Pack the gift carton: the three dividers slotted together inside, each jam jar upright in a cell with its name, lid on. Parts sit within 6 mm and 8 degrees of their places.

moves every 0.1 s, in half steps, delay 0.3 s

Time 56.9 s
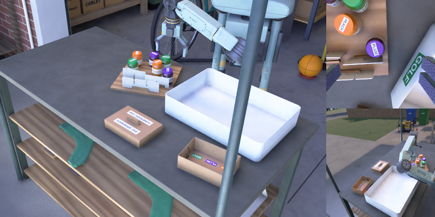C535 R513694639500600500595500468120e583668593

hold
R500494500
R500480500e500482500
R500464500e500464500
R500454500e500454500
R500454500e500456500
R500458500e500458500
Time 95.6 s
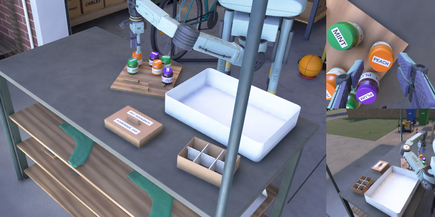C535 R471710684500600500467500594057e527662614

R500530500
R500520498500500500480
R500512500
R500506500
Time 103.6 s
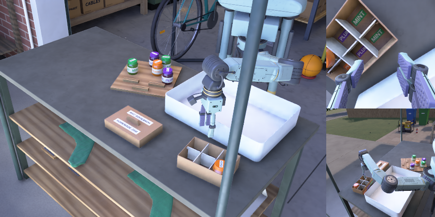C535 R543706522500600499480501598057e623669557

R470500603
R471500605
R471500605e482492499
R470500603e472502493
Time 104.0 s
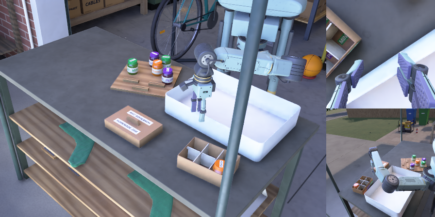C535 R536706547500600499480501598057e624666559

R470500603e466496495
R470500603e462486500
R470500601e458480504
R469500605e452476506
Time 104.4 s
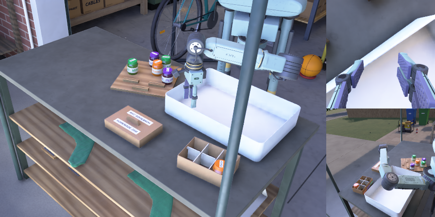C535 R530706570500600499480501598057e619664558

R471500605e444490500
R470500603e434498499
R470502601e422514495
R470500601e418506504
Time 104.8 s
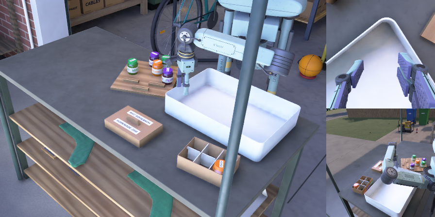C535 R524706593500600499480501598057e608660559

R470500603e419492516
R472500601e411502518
R472500603e407502522
R470504601e405506528
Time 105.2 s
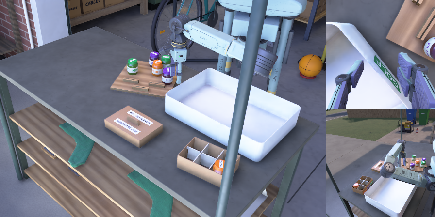C535 R518707612500600499480501598057e591660560

R472508597e407512532
R479514575e431508529
R486518549e459502520
R493514524
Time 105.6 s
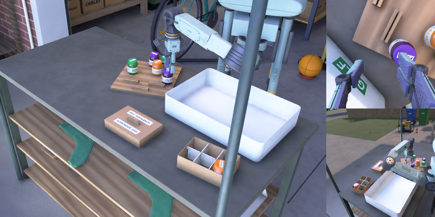C535 R512707635500600500480501598057e569661567

hold
hold
hold
hold
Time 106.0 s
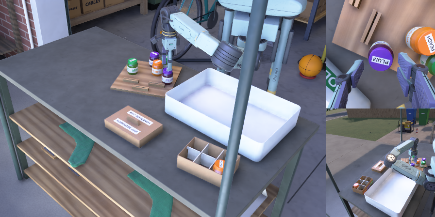C535 R510710641500600500480500598057e564661570

R500514500
R500526500
R500530500
R500526500500500500479
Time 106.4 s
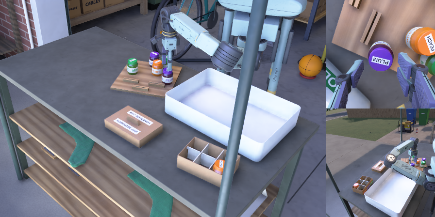C535 R510711641500600500480500598057e564662569

R500518500
R500508500
R500504500
hold
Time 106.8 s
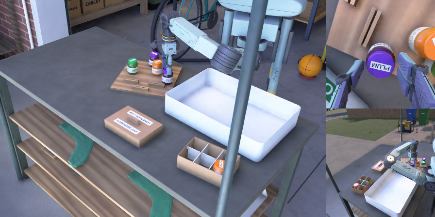C535 R510717641500600500480500598049e563664569

hold
hold
hold
R500474498
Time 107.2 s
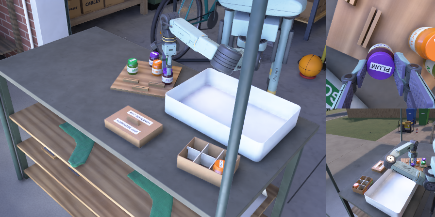C535 R510717641500600500480500598045e563664569

R502446494
R505420480
R508412464e528478497
R511418441
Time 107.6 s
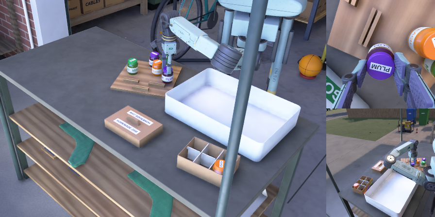C535 R510709640500600500480500598044e564662569

R517436421
R520456405
R522476399
R522492397
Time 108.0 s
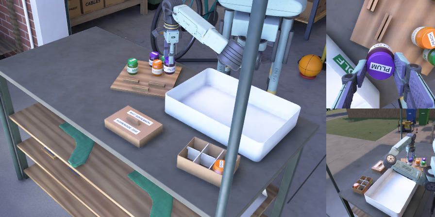C535 R513693626500600500480500598044e573659566

R521498395e567516475
R521500395e573504483
R522500397e571504487
R521500395e572494495
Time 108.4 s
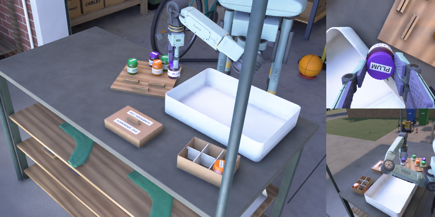C535 R517691607500600501480499598044e588663560

R522500397e560496497
R522498397
R522500397e544502500
R521500395e542488506
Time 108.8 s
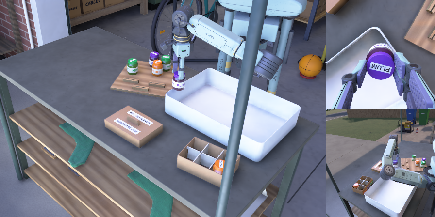C535 R522691584500600500480500598044e602663558

R522500397e532496503
R520500397
R521500395
R522500397
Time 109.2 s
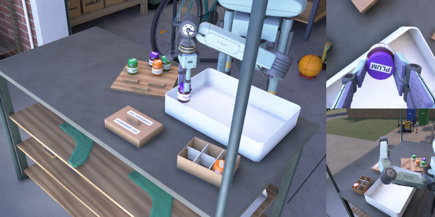C535 R527691558500600501480499598044e611663558

R521500395e506486506
R519500395e500482508
R520498397
R520500399
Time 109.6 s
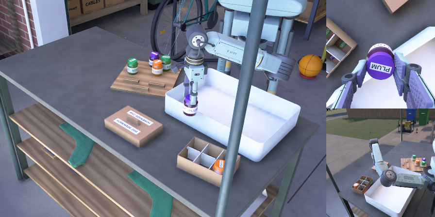C535 R532692535500600501480499598044e613664558

R520500397
R520502397
R520506397
R516524407
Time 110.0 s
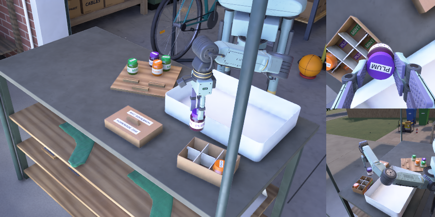C535 R537691512500600501480499598044e609664557

R514544417
R508552446
R501550474
R498528494
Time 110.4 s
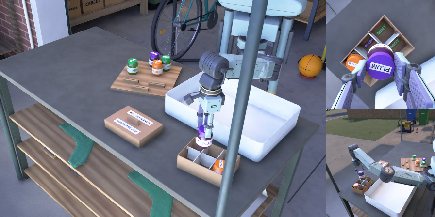C535 R541698493500600501480499598044e598667556

R498510500
hold
hold
R498508500
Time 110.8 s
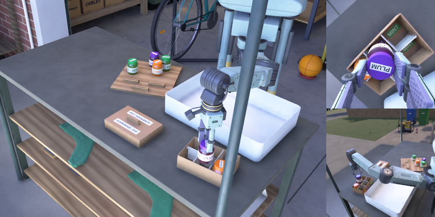C535 R541703491500600500480500598044e599670555

R498520500
R500532500500498500500
R500540500
R500548500
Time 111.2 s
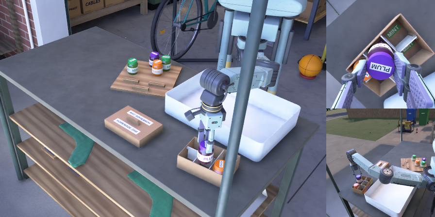C535 R541707491500600500480500598044e600671555

R500552500
R502540500
R500526500500500500510
R500508500500500500508
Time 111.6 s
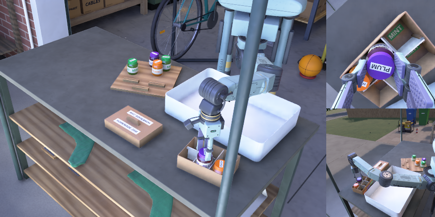C535 R541716491500600500479500598044e603676553

R500502500
hold
hold
hold
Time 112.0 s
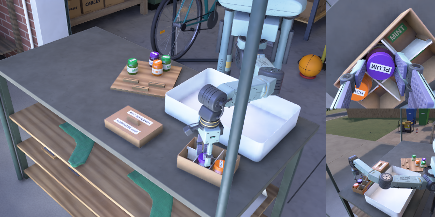C535 R541719491500600500479500598052e604678553

R500472500
R498448504
R491442530
R485454561500500500505
R480470583
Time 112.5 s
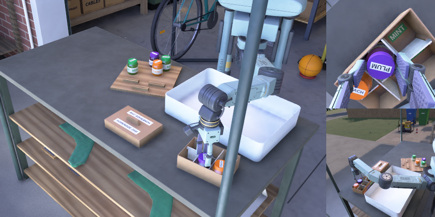C535 R541715491500600500479500598052e603675553

R476488597
R472498603
R473500605
R472498603
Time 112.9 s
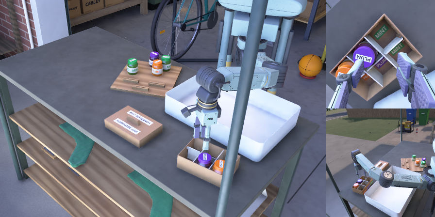C535 R537707508500600499479501598057e610671555

R472500603
R473500607
R474500603
R473500605
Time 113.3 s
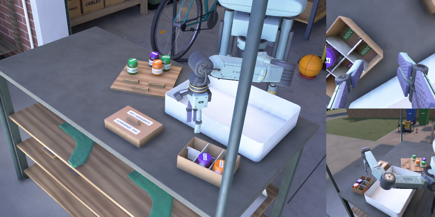C535 R532706528500600499479501598057e614669556

R471500605e480498499
R471502605e476496499
R472502601
R472500603
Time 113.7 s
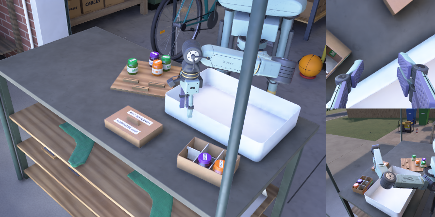C535 R525706553500600499479501598057e613667556

R473500605
R472500603
R472500601
R474500603
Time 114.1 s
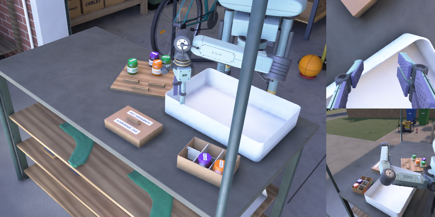C535 R519707576500600499479501598057e606664557

R472500603e434498509
R472500603e422512507
R472500601e425502515
R474500603e421504519
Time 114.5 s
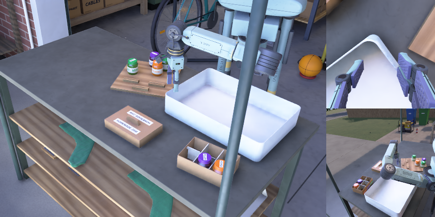C535 R514707598500600499479501598057e594660560

R474500603e413510524
R472500601e417500532
R472500601e422490541
R474500601e416508542
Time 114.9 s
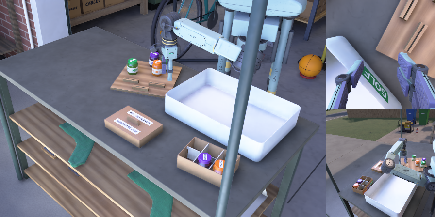C535 R509707618500600499479501598057e576662564

R474500601e414512548
R472504603
R474506597
R479514577
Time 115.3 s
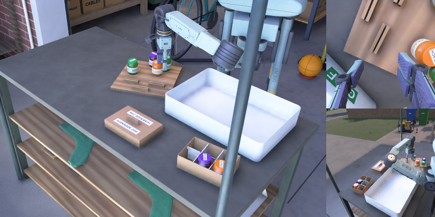C535 R502707643500600500479500598057e557662574

R486520551e459518530
R493514524e476524509
hold
hold
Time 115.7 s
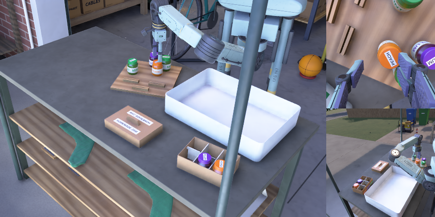C535 R498709660500600499479501598057e545661585

hold
hold
hold
R500514500
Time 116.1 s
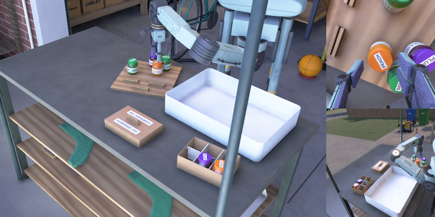C535 R497710661500600500479500598057e544663585

R500528500
R500532500
R500528500500502500479
R500518500
R500508500
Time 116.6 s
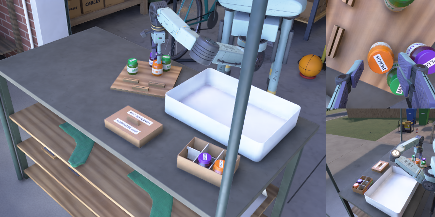C535 R497715661500600500479500598057e544665584

hold
hold
hold
hold
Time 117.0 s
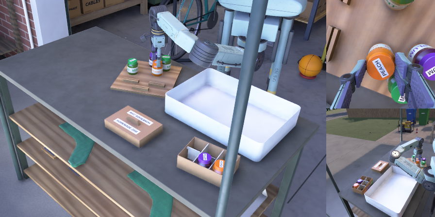C535 R497717661500600500480500598045e543666584

R502474498
R502444494
R507420482
R515410465500502500500
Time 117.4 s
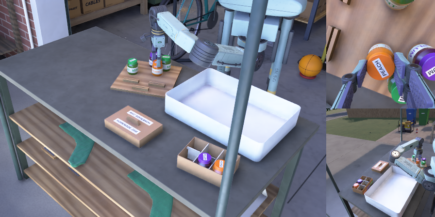C535 R498717661500600500480500598044e544665584

R524420443
R531440425500504498500e548494460
R534460412e556508450
R538478404e564516445
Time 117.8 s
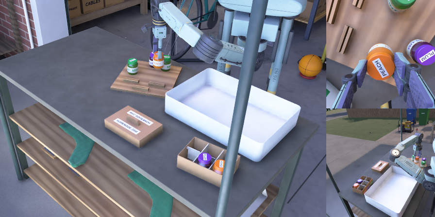C535 R501697654499600500481500598044e551658581

R540492402498502498500
R540498398
R540500398500502500500e586514452
R540500400500502500500e592504462
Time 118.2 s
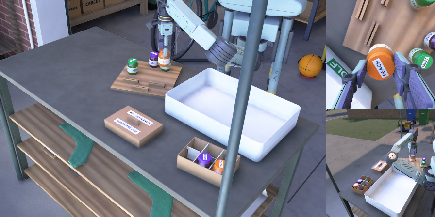C535 R508691634500600500483500599044e565661569

R540500402e589506468
R540500400498502498500e593496478
R540502400e591498484
R540500400500502500500e592492492
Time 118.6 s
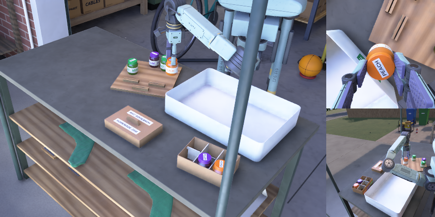C535 R517691611500600501484499599044e584664560

R540500400500502500500e582502492
R540500400e576500499
R538500400498502500500e570496505
R540498400e564500505
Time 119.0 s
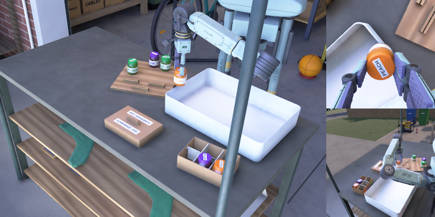C535 R526691589500600501486499599044e604664557

R540498402498502500500e559490511
R538500402e551492512
R540500400500502500500
R540500398
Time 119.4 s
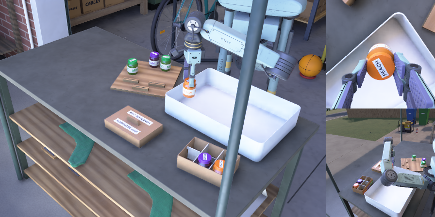C535 R533691571500600501487499599044e618663559

R538500402498502498500e526490511
R538500402e523484513
R538498402498502500500e512498503
R538500400
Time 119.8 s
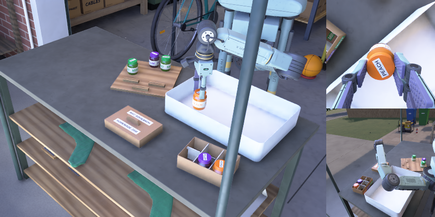C535 R542692548500600501489499599044e626664560

R540500400498502500500
R538500402
R538502400498502500500
R536508402
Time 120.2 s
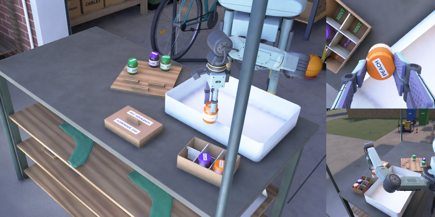C535 R552691524500600501490499600044e627664560

R532524411498502500500
R529542421
R518554447498502498500
R507550476
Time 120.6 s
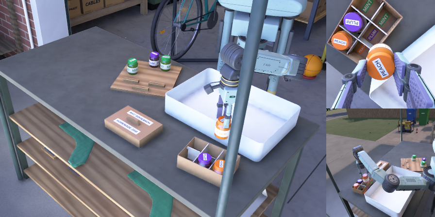C535 R559693505500600501491499600044e623666558

R498530494498502500500
R498510498
hold
hold
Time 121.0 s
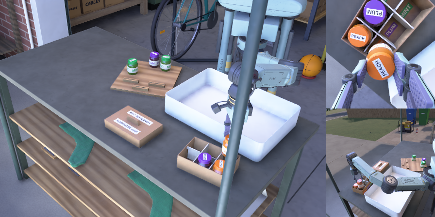C535 R563703496500600500493500600044e623671556

R498508500
R498520500
R498534500e510510500
R500542500e512502501
